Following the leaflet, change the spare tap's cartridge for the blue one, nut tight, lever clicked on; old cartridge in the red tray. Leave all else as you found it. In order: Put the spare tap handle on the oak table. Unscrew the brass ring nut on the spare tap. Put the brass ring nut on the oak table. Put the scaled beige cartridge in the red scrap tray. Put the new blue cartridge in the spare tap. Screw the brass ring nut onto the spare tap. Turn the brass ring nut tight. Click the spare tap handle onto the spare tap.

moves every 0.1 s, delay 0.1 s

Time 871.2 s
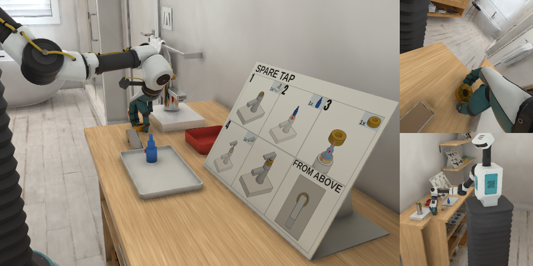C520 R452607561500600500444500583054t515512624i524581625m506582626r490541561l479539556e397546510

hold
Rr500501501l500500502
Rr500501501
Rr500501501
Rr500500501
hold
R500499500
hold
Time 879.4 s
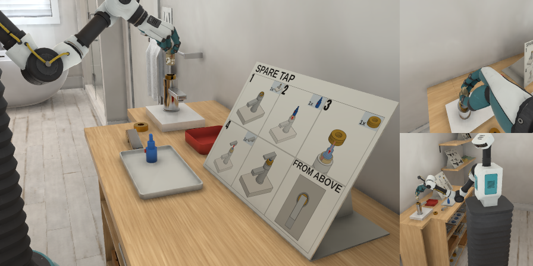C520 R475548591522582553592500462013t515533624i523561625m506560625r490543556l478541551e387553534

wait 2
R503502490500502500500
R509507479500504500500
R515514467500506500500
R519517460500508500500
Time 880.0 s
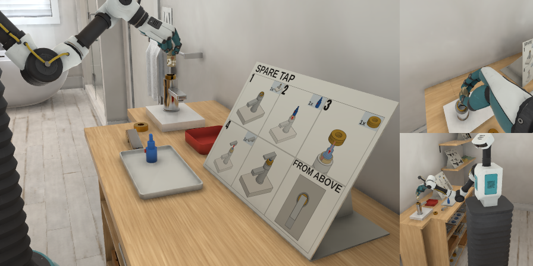C520 R476549589523582553592500460013t515533624i523561625m506560625r490543556l478541551e388553530

R520519455500509500500
R520519455500509499500
R520519456500509499500
R520518457500509500500
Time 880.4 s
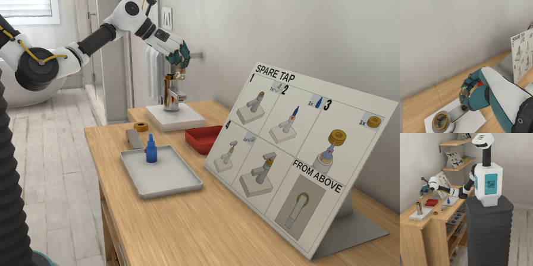C520 R486558571529582550586500449013t515533624i523561625m506560625r490543556l478541551e391551513

R521518457500509500500
R521519456499509500500
R520519456499509500500
R521519455500509500500
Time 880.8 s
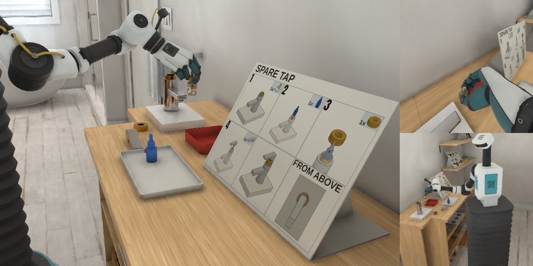C520 R495566553535582546579500439013t515533624i523561625m506560625r490543556l478541551e393547500

R521519456500509500500
R521520457500509499500
R518524462500509499500
R515530467500507500500
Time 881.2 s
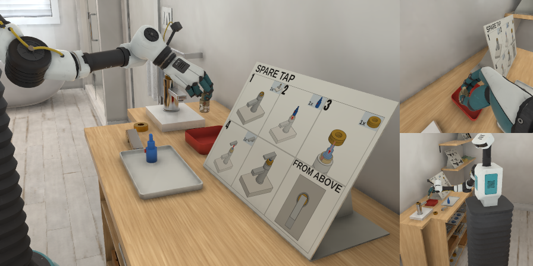C520 R504575535540582541571500430013t515533624i523561625m506560625r490543556l478541551e395543494

R508537480500504500500
R502540492499502500500
R499530501
R498516502
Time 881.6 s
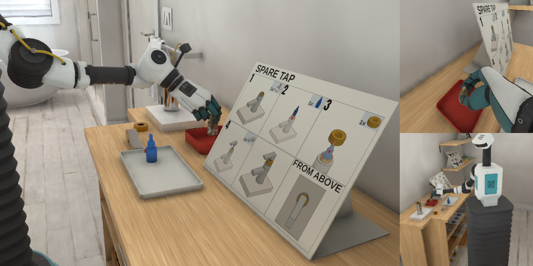C520 R509588525542582539567501425013t515533624i523561625m506560625r490543556l478541551e394545499

R498507501
R498504500t501512497i499493498m500495498
Rt500504499i500498499m500498499
Rt500499500i500501500m500501500
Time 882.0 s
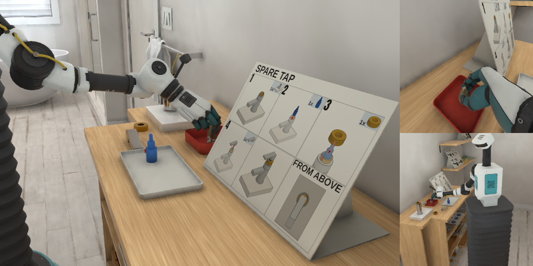C520 R509595525543582538566500425013t515533624i523561625m506560625r490543556l478541551e394546502

Rt500497500i500503500m500503500
Rt500495500i500505500m500505500
Rt500491500i500510500m500510500r500498504l500500503
Rt500493500i500507500m500508500r500499503l500499503
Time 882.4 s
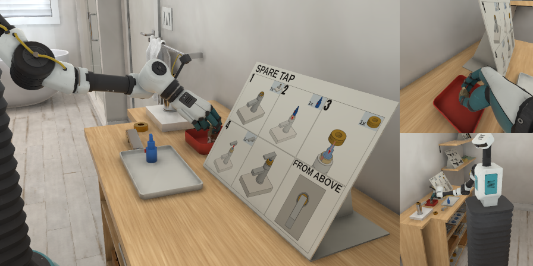C520 R509595525543582538566500425018t515530624i523563625m506563625r490543556l478541551e394547502

Rr500498506l501498506
Rr500500504l500499503
Rr500500504l500500503
Rr500500502l500500502
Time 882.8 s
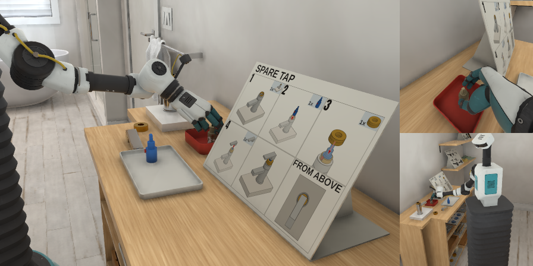C520 R509595525543582538566500425034t515522624i523571625m506571625r490541562l478540556e394547502

Rr500500502
Rr500500502
Rl501500501
Rr500499501
Rr500499501
R499492500t500495500i500505500m500505500l500499501
R499482500
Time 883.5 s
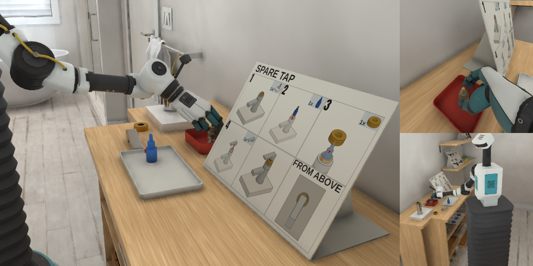C520 R509595525543582538566500425034t515522624i523571625m506571625r490540566l479540559e394547502

R496470497499501501500
R489462492498504504500
R479467486496507508500
R468481479494510512500
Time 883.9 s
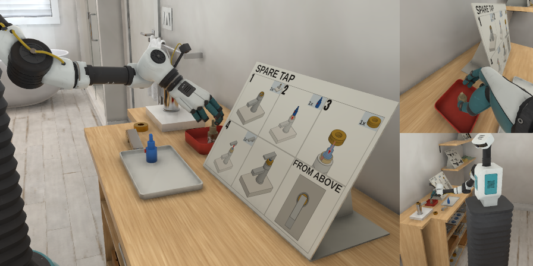C520 R507586524542583536564501423044t515517624i523576625m506576625r490540566l479539560e395544496

R462493474493513515500
R460498472492514516500
R460499471492514517500
R460499471492514517500
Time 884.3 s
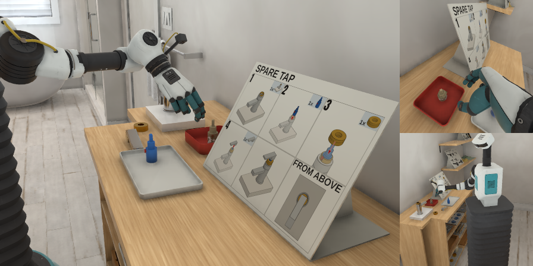C520 R493582514531592522550504414044t515517624i523576625m506576625r490540566l479539560e394538485

R460498470491514517500
R461499471491514517500
R465499474492513515500
R470499478494511513500
